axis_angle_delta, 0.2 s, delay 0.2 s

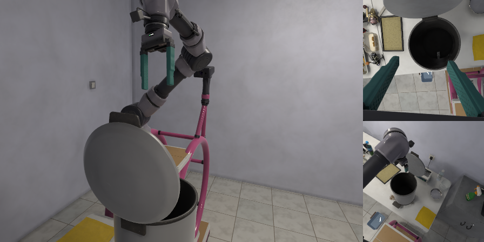R 647 227 666, 26 15 -95, -25 -94 -22, 80. Camera 1204 494 722, -92 -31 -25, -34 94 4

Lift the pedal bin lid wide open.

done
